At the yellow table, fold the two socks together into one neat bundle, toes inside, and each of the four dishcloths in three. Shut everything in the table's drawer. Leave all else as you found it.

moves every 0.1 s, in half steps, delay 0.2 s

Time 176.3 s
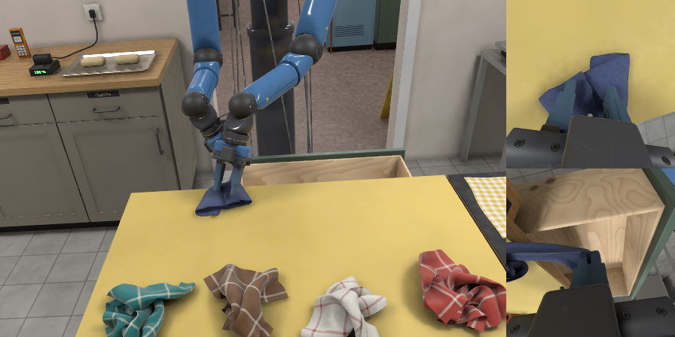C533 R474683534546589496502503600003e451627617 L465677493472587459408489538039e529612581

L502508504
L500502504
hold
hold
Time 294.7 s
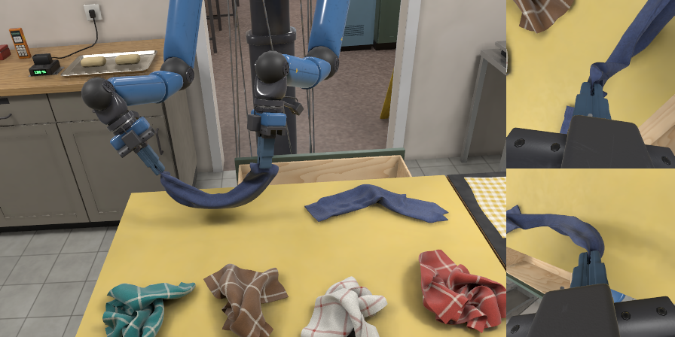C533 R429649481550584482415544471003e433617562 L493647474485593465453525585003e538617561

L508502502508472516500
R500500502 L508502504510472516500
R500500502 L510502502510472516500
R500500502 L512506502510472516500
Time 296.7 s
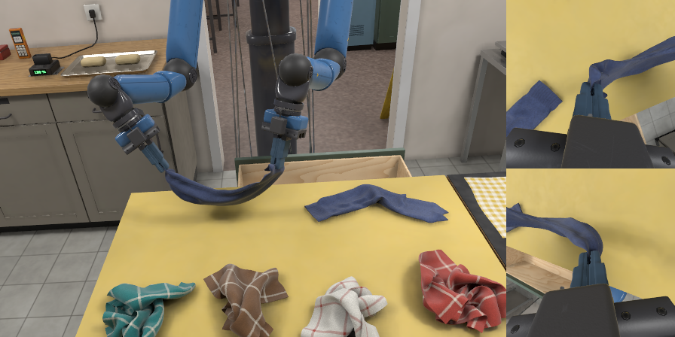C533 R435648484549585481415543470003e438620567 L503648478476593471415494552003e547620566

R574490528496496500500 L576490536500500496500
R572494526496496502500 L574496536
R572498526496496502500 L574498536500498496500
R574500526494494500500 L576500538
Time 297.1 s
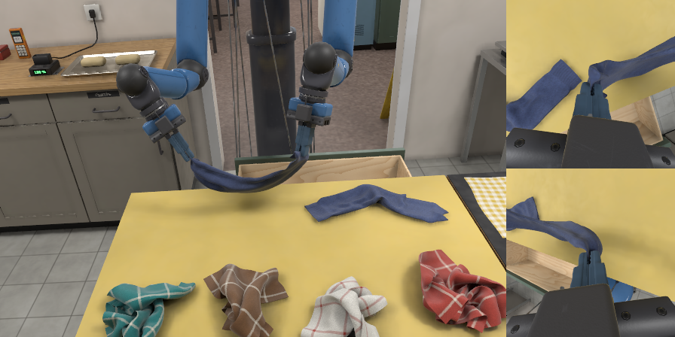C533 R451646490548585479415540467003e444623575 L521645486478593470415497552003e553624575

R576500526494494500500 L576502538500500496500
R574502526496496502500 L576502538502500496500
R570504524496496502500 L572504536502498496500
R556504518496496500500 L558506528502498496500
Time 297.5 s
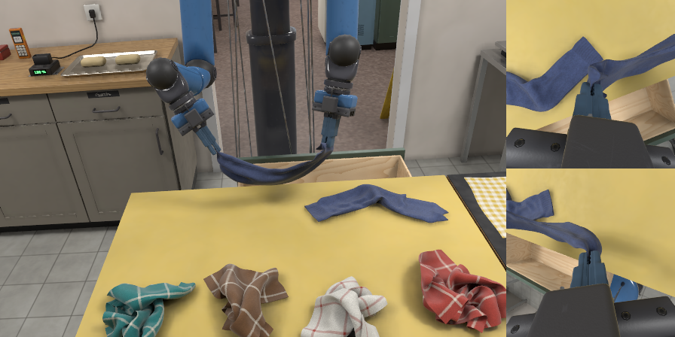C533 R468646495548585478415538462003e449625583 L537645494480593470414499552003e557626584

R536504514496496500500 L540504518502500496500
R518502506 L518502508
L504502502
L500500500
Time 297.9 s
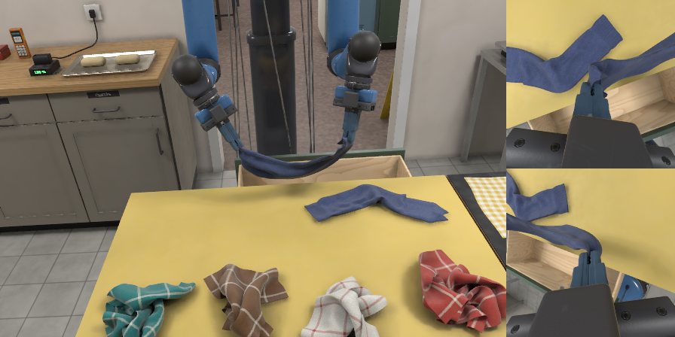C533 R478646499547585477416536459003e451626587 L548646499482594471414500551003e559626588

hold
hold
B501501500
B501507500
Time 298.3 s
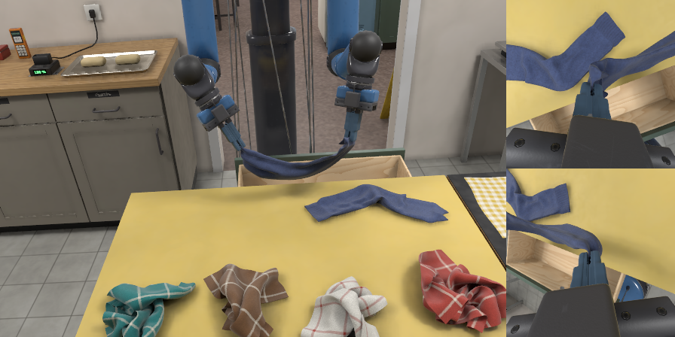C533 R479647499548585477416536459003e451626587 L549646499483594471414500551003e559626588

B500518500
B500530500
B500540500
B500547500
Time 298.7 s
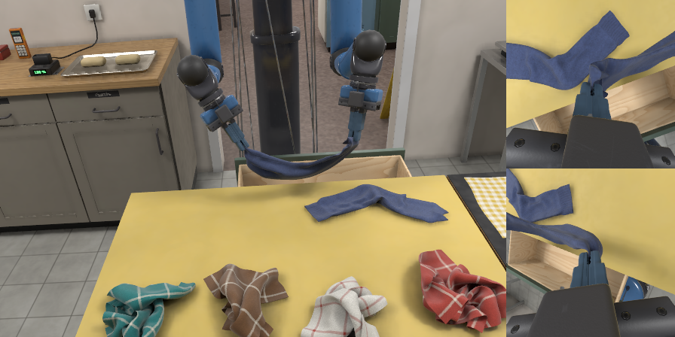C533 R485647498548584477416536459003e458626587 L555646499483594471414501551003e566626588

B500551500
B500552501
B500550500
B500544500
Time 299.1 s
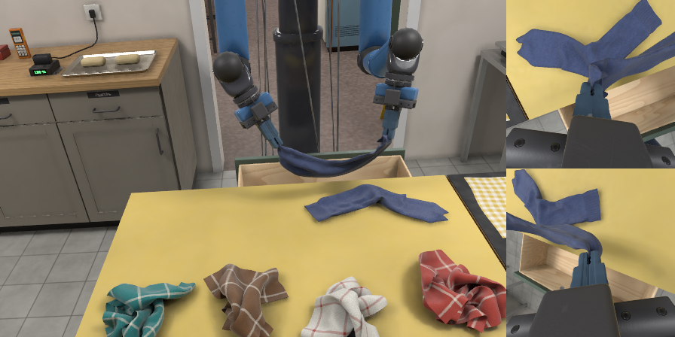C533 R509647498547585477416536459003e480626587 L579646499482594471414500551003e588626588

B500536500
B500527500
B500516500
hold
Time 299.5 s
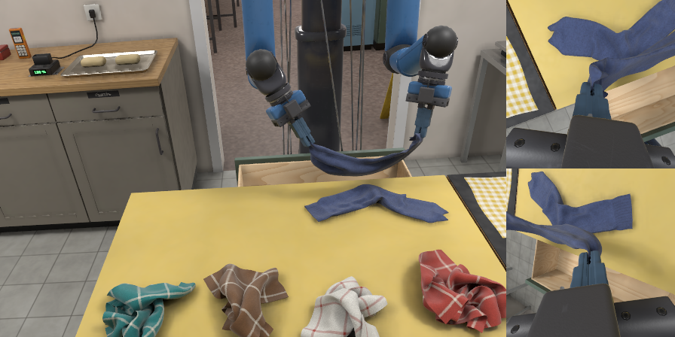C533 R526647498547585477416535459003e497626586 L596647499482594471414500551003e605626588

hold
B500500500
hold
hold
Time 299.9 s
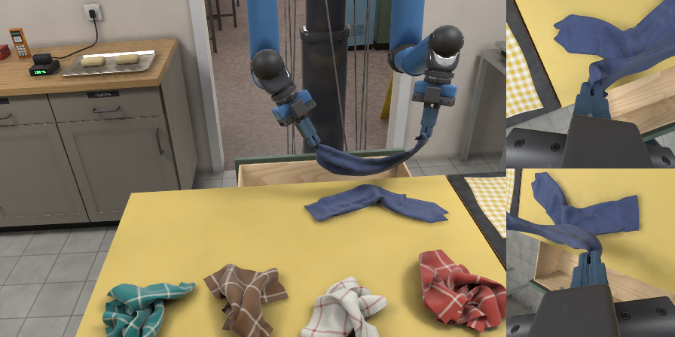C533 R526647498548585477416536459003e498626586 L596646499483594471414500551003e606626588

hold
hold
hold
hold
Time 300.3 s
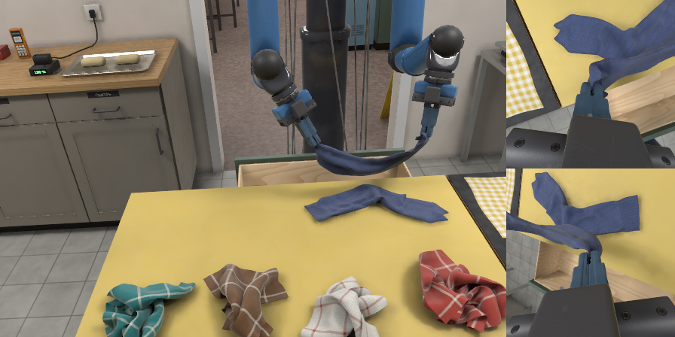C533 R527647498547585477416536459003e499626586 L597647499482594471414500551003e606626588

R496510500 L496512500502500498500
R496522500502500498500 L498524500504500498500
R496532498504500498500 L498534498506498496500
R496534494504498498500 L496536494508498494500
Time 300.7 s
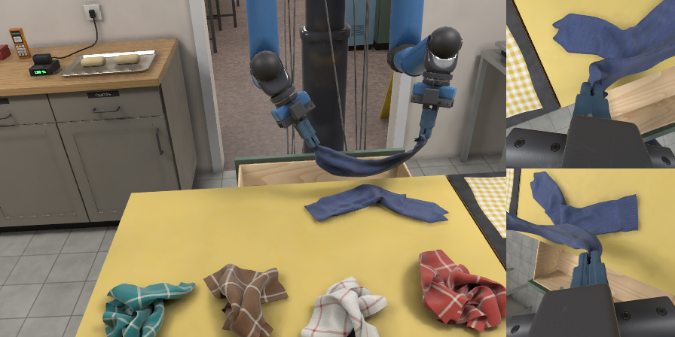C533 R526649498548585477416537459003e498626587 L596649499483595472414500551003e606626588

R496528486506496498500 L496530486508500494500
R496522478506496498500 L498522478508502494500
R498516466508494496500 L498516466508504494500
R500512456510494496500 L500512458508504494500
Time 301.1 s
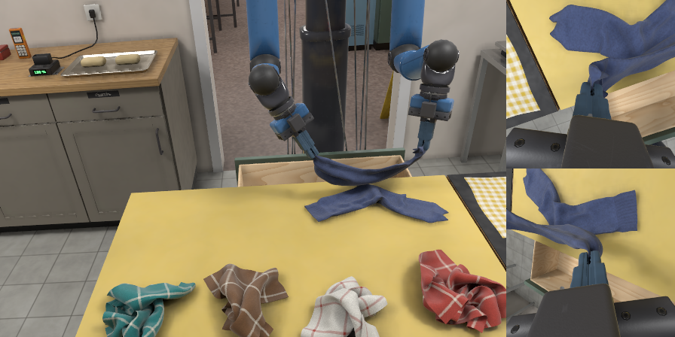C533 R525656495550585482418540459003e498625583 L595656496488597478414501551003e606626584

R500512452510494498500 L502512454508502496500
R502516454510494500500 L502514456508502496500
R500518460510494500500 L500518462506502496500
R500520464508496498500 L500522466506500496500
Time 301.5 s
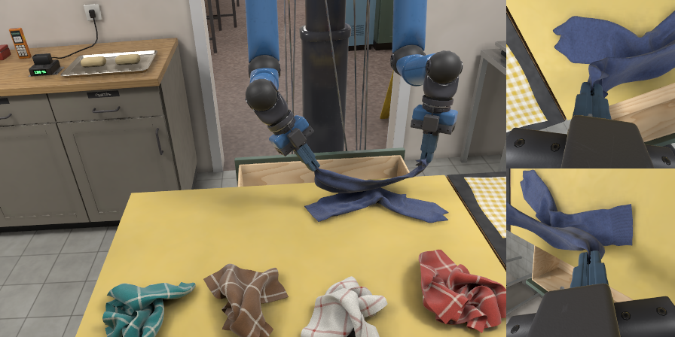C533 R525659485553585492421545459003e497622569 L595659486491598485416501554003e605623572

R498526468508498498500 L500524470506500496500
R498530470508498500500 L498526470506500496500
R500532472510498502500 L498530472506500496500
R500534472510496502500 L500532476506500496500
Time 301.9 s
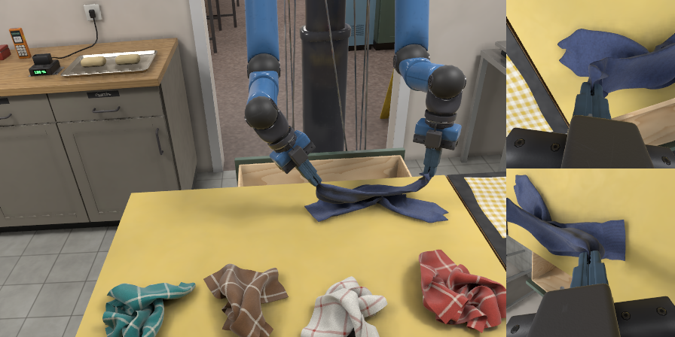C533 R525664478554584498423549460003e497618561 L595664480494599489416500554003e604621565

R498534476510496500500 L500532480506500496500
R498534480512498502500 L500530484506500496500
R498536484512498504500 L500530486506498494500
R500538486512496504500 L500532488508498494500
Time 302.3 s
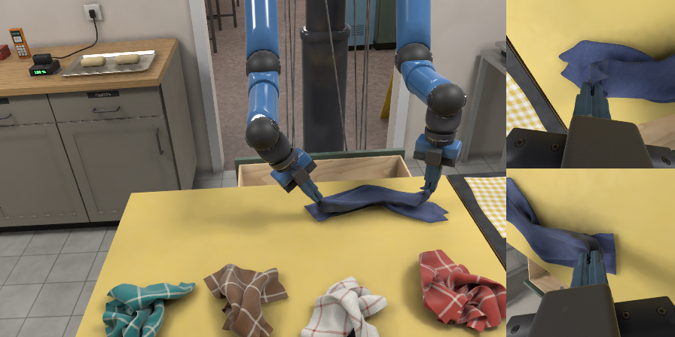C533 R525672473553584507423552462003e497612549 L595671474497600495416500554003e603618558

R500532490510496502500 L500526492
R498520494506498502500 L500516496502500500500
R498510498 L500508500502500500500
hold
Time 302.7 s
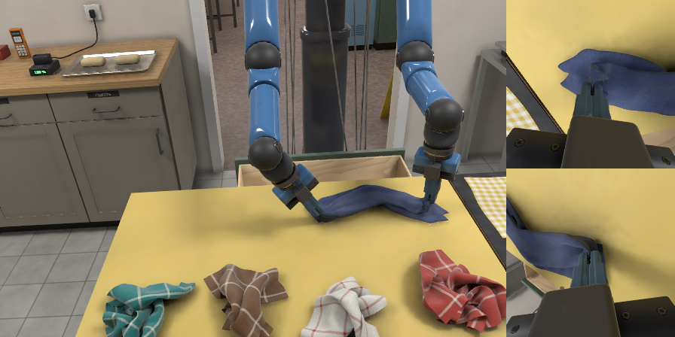C533 R525680470551584516423553465003e497601535 L595678472500600499416500554003e602615552

hold
L500498500
hold
hold
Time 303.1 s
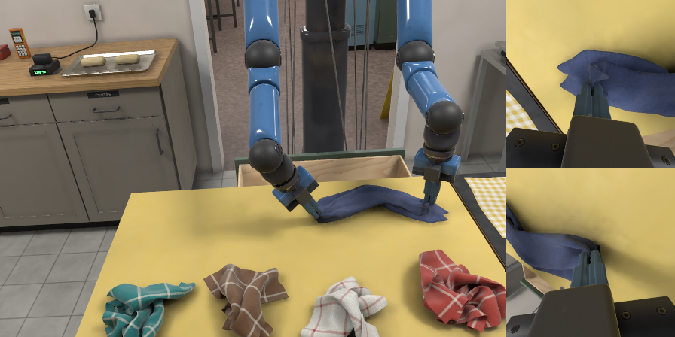C533 R525680470551585516423553465003e497601535 L595678472500600500416500554003e602614551

R500488504 L502490502498500500500
R500474508498500498500 L502478506496500502500
R500464514496502498500 L502468512494500504500
R502458520494502498500 L502464516494500504500
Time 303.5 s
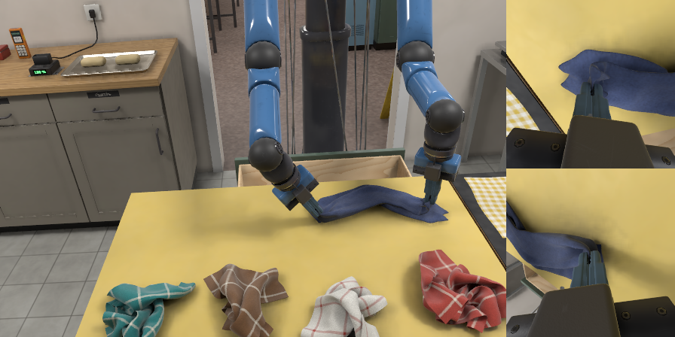C533 R525678470551585515423553464003e497604538 L595676472500600498416501554003e602615553

R502456522494502498500 L502462516492500504500
R500458522494502498500 L504464518494500504500
R500462524492502498500 L502466520494500504500
R500464526492502498500 L500468522494500504500
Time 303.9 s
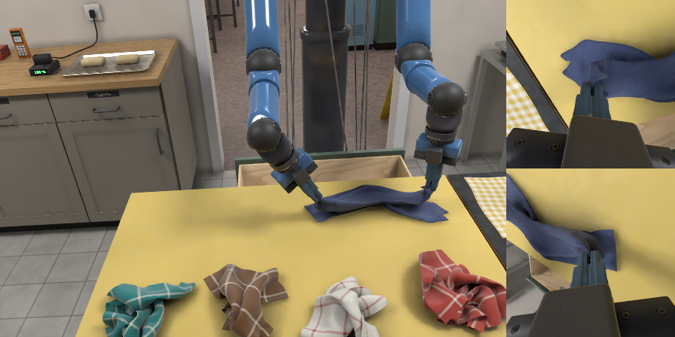C533 R525668475552585510423551463003e497612549 L596668476496600493416501554003e604618559

R500464530490504498500 L502468526494500504500
R500464534488506498500 L502466530494498504500
R500464538486506500500 L502466534494498506500
R500464540486506500500 L502466536494498506500
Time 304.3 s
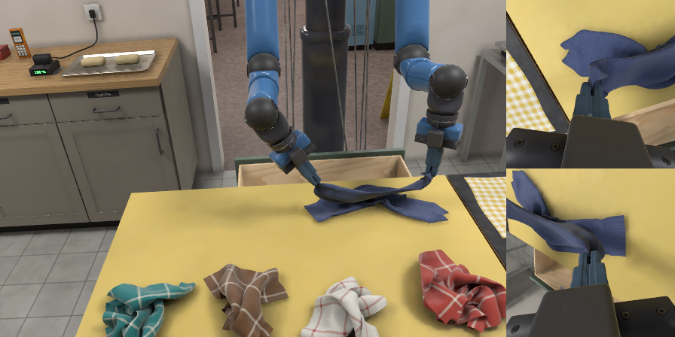C533 R525661480553585502422549462003e497617557 L596662480494599488416501554003e604621564

R500468542486506500500 L500470538494496504500
R500474542486506502500 L500474538494496504500
R500480542488504502500 L500480538494498504500
R500488540490502500500 L500488536494498504500
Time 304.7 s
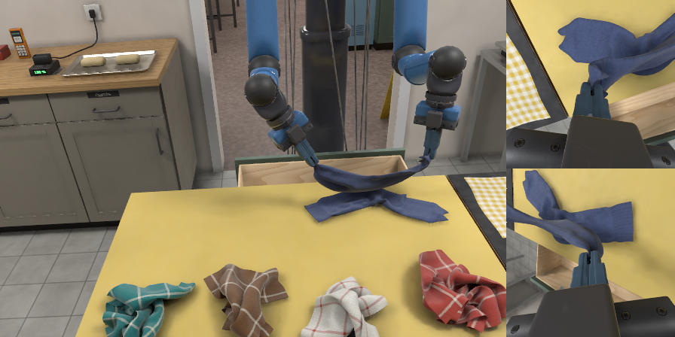C533 R525654489552585490419544461003e497622571 L597655489490598483414500552003e605623573

R498502542494502500500 L500502538492498504500
R498514540496502502500 L500512536492500504500
R498520520 L500518518498502502500
R500522494502498500500 L500522492502502500500
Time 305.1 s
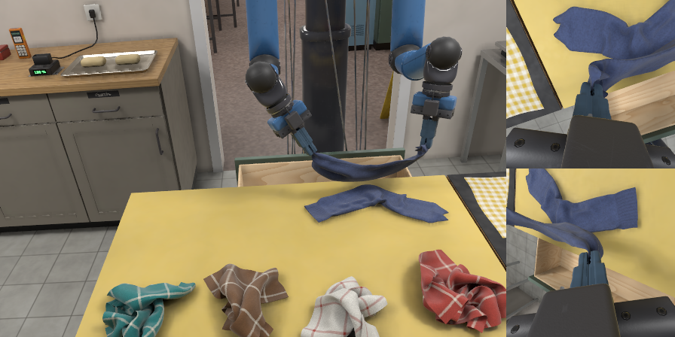C533 R524653499550585483418540460003e498626586 L597654498487596477414501551003e606626586

R500524470508494498500 L500522468506502496500
R498524452510492496500 L500522452510504492500
R498522448510492498500 L500522448512504492500
R498522454510494498500 L500522454510502494500
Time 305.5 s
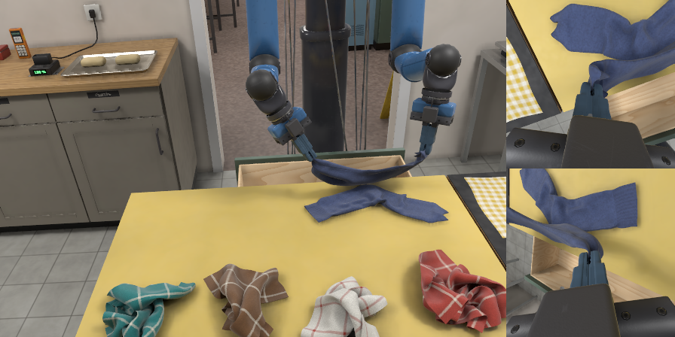C533 R524658494552585488420543459003e497625579 L597658493489598481415501553003e606625580

R498524462510496498500 L500524462508500494500
R498526466510496500500 L500526466506500494500
R498530468510496500500 L500528466506500496500
R500534466510498500500 L502530468508500496500
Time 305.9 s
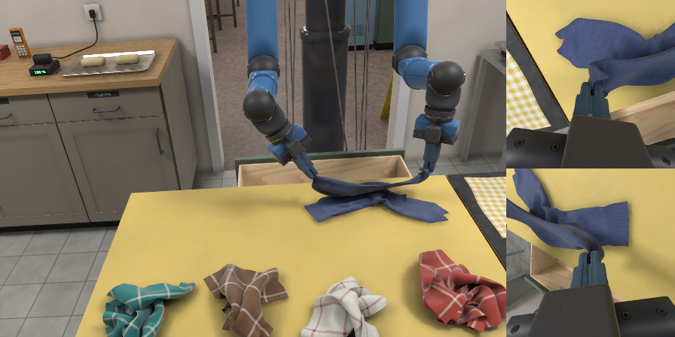C533 R524663486553584496422548459003e497622569 L597664484493599488416501554003e605623570

R498536468512498502500 L500532470508500496500
R498538474512496502500 L500534474508500496500
R496540480512496502500 L500536478508500496500
R496538486514496504500 L500534484506500494500
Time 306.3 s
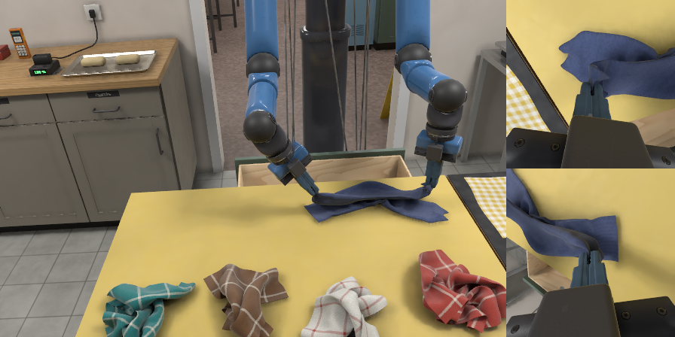C533 R524671479553585506423551462003e496617557 L597671477496600494416500554003e604619561

R496530490512496504500 L500528490506500496500
R498522494508498502500 L500518494504498498500
R500512498504500502500 L500508498
hold
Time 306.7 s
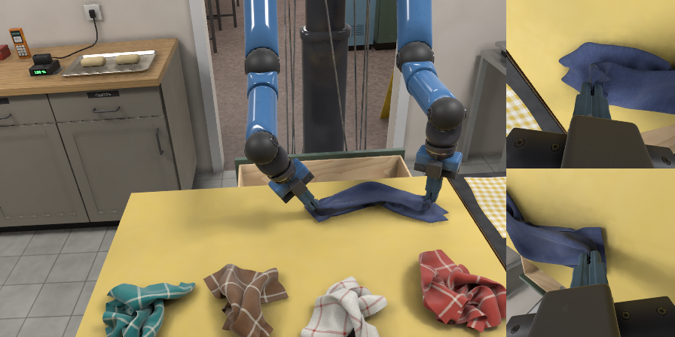C533 R523680475551584516423553465003e496608543 L597678474500600500416500554003e603615553

hold
hold
hold
hold
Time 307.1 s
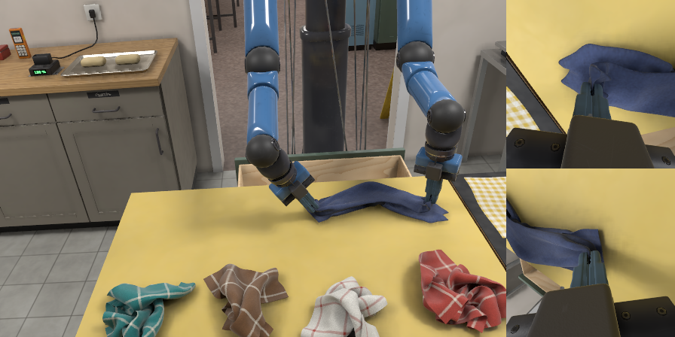C533 R523680475551585516423553465003e496608543 L596679474500600500416500554003e603615553

L496492500500498500500
L490482502500496500500
L482474504500494500500
L474470508500490500500
L470474510500490500500
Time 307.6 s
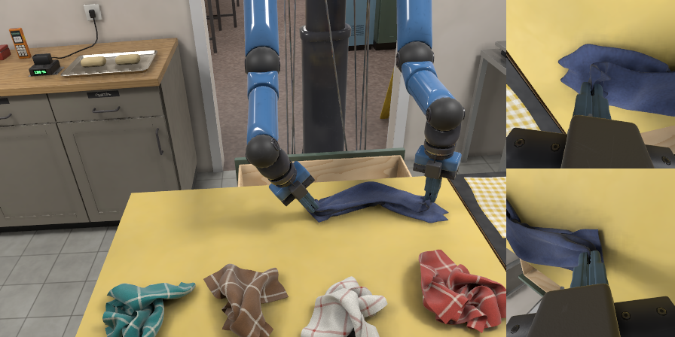C533 R523680475551585516423553465003e496608543 L595677474500600500415500552003e602615554

L470480510502490500500
L466482512502490500500
L464484512500490500500
L462488514500490500500
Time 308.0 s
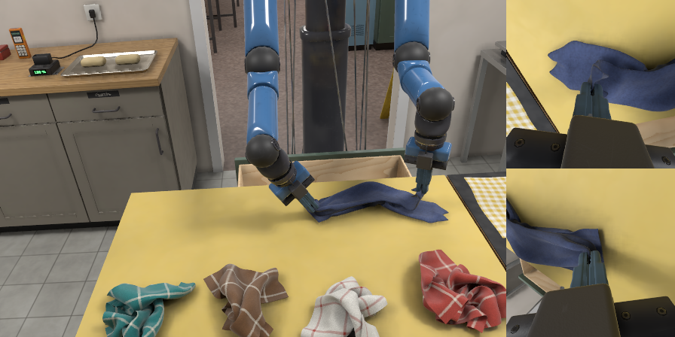C533 R523680475551585516423553465003e496608543 L589671476500600500411500546003e600616555

L462492516500490500500
L462496514500490500500
L462502512500490500500
L462510512500490500500
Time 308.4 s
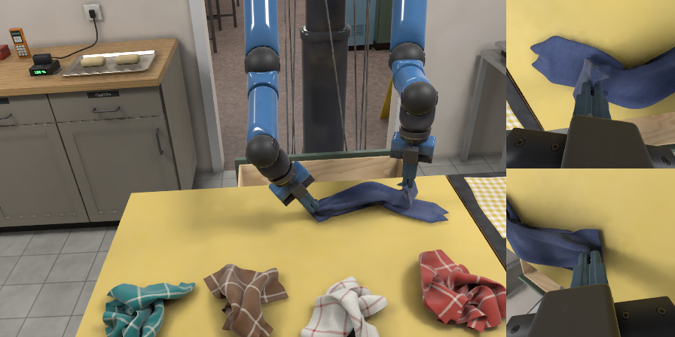C533 R523680475551585516423553465003e496608543 L581668479501600500408501539003e597617557

L462514512500490502500
L464516510500492502500
L466520508500492500500
L470522508500492500500
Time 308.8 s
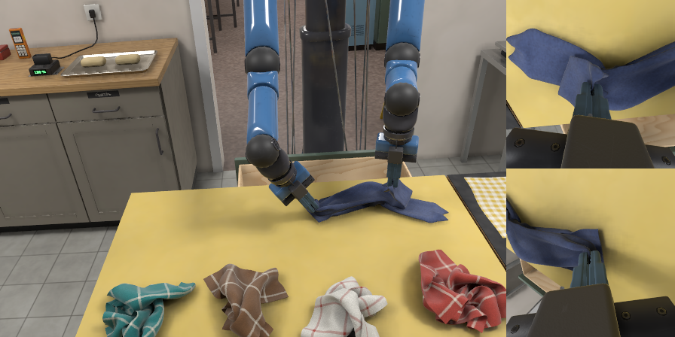C533 R523680475551585516423553465003e496608543 L573670481500600500405500532003e595617558

L472524508
L474528508500496500500
L476530506500496500500
L482526504
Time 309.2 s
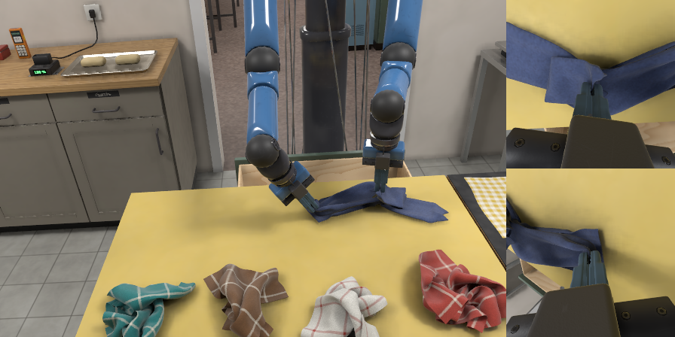C533 R523680475551585516423553465003e496608543 L565676484500600500404500527003e592617559

L490518504500498502500
L496510502
hold
hold
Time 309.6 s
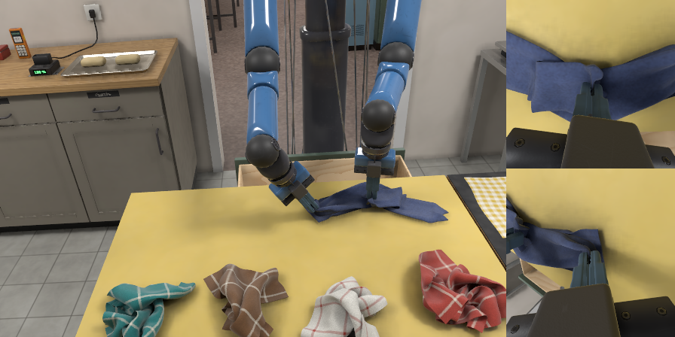C533 R523680475551585516423553465003e496608543 L562681484500600500403500526003e591617558

hold
hold
hold
L500498502
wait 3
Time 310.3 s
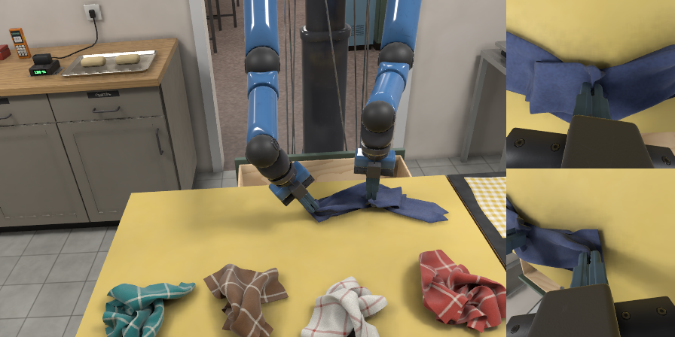C533 R523680475551585516423553465003e496608543 L562681484500600500403500525003e591617558

L500502500500500498510
hold
L500502502
L500502502500500500519
hold
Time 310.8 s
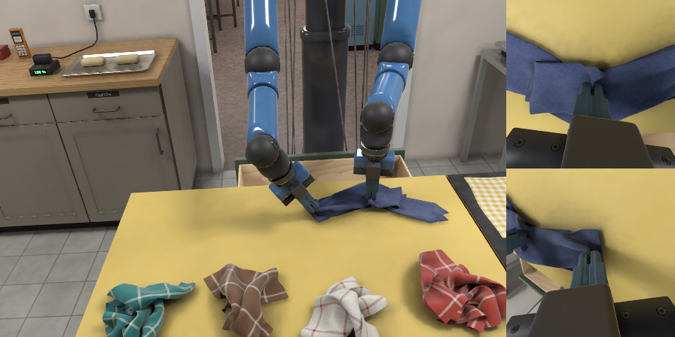C533 R523680475551585516423553465003e496608543 L562682485501600500403501525005e591617558

hold
hold
L500498500500500500508
hold
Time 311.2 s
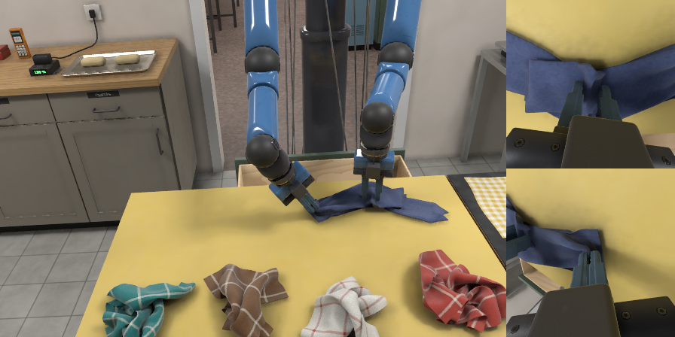C533 R523680475551585516423553465003e496608543 L561682485501600500403501526022e591617558

L500492500498500500504
L506472498
L512456498
L520458494
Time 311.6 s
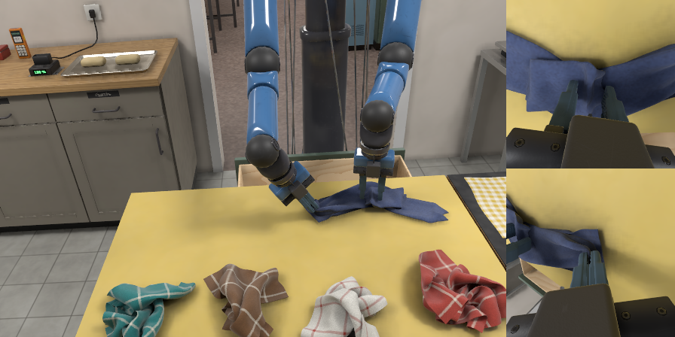C533 R523680475551585516423553465003e496608543 L562681485501600500403501526034e591617559

L530468492502502500503
L548480486502510500500
L566490480500516500500
L578494474500518500500
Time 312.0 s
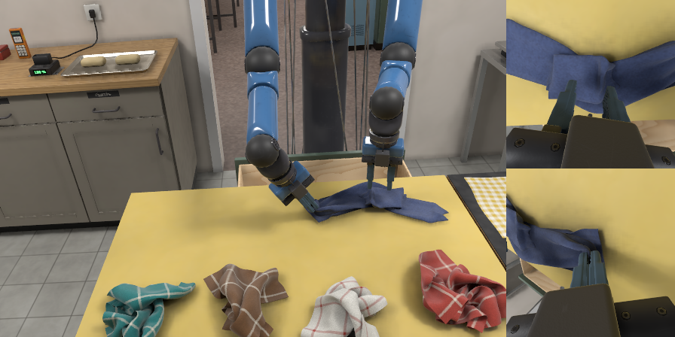C533 R523680475551585516423553465003e496608543 L567672483500600500404500527037e592617559

L580496474500518500500
L572502476500516500500
L562508478500514500500
L554520480500512500500
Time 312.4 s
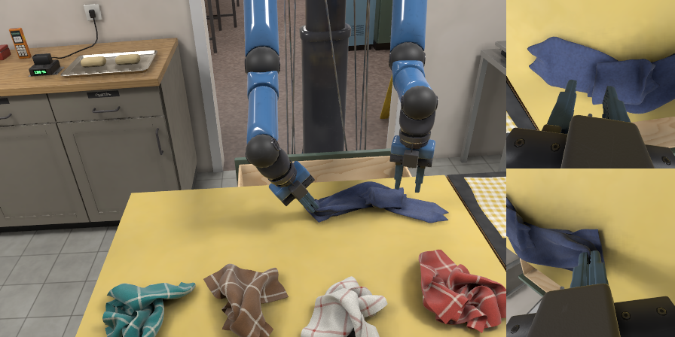C533 R523680475551585516423553465003e496608543 L586672477500600500409500541037e599616555

L548530482500508498500
L538528486500504498500
L524522492498504500500
L512512496498502500500
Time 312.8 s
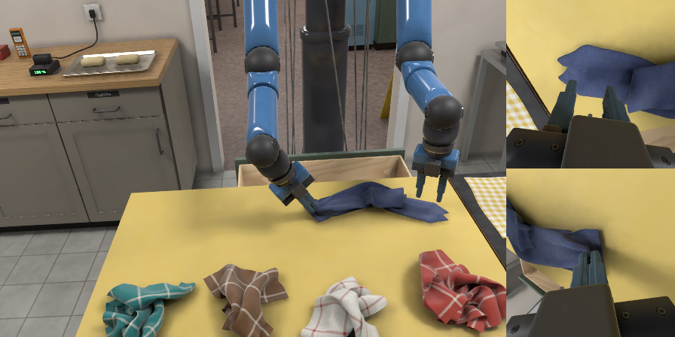C533 R523680475551585516423553465003e496608543 L596676473500600501412500547037e602615553

hold
hold
hold
L502506498500502500500
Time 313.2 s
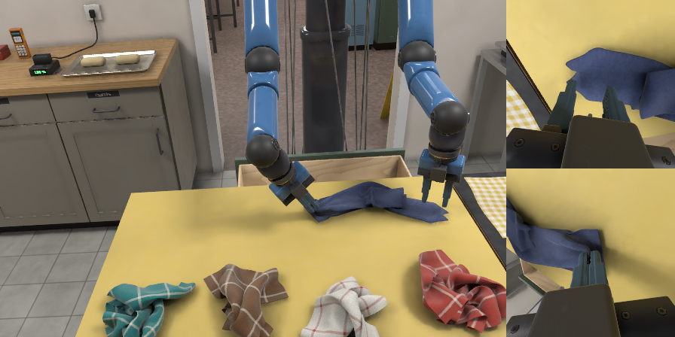C533 R523680475551585516423553465003e496608543 L598679472500600500412500548037e603614552

L506514492
L508518490500504500500
L508520490500504500497
L506520494
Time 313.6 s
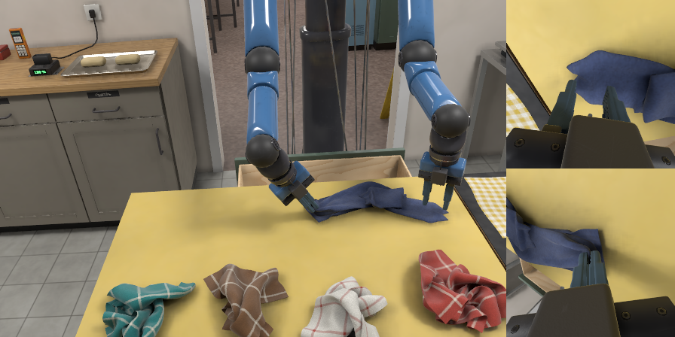C533 R523680475551585516423553465003e496608543 L599681471500600500413500549037e603614551

L502514498
L500510500500500500500
L500508500
hold
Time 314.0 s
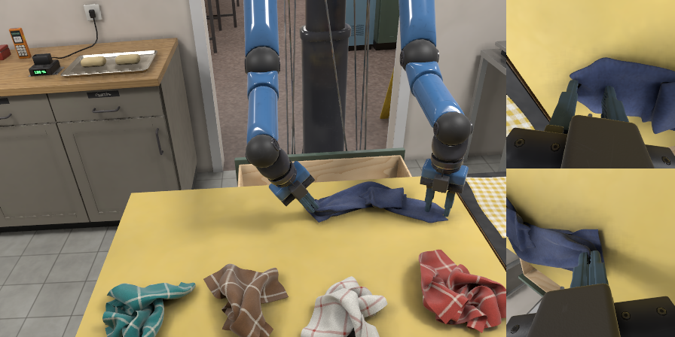C533 R523680475551585516423553465003e496608543 L600685470500600500414500550034e604612548

L502502500
hold
hold
hold
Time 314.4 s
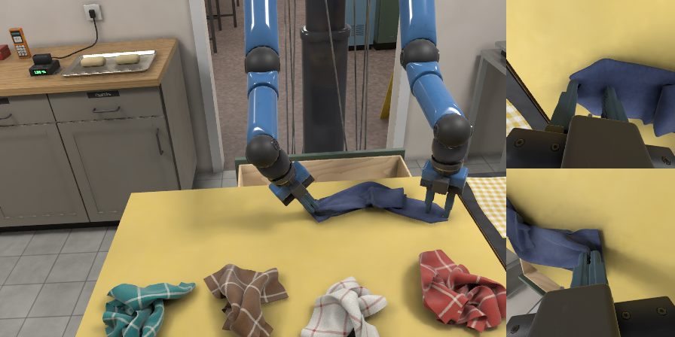C533 R523680475551585516423553465003e496608543 L600686469500600500414500551034e604612548

L500500502500500500495
hold
hold
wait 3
L500500500500500500496
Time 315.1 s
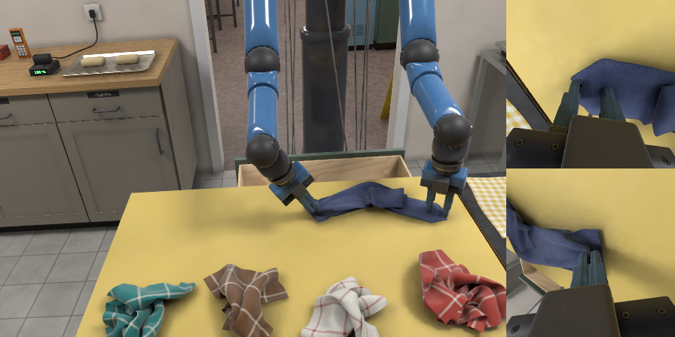C533 R523680475551585516423553465003e496608543 L600686470500600500414500551029e604612548

hold
hold
hold
L500500500500500500495
hold
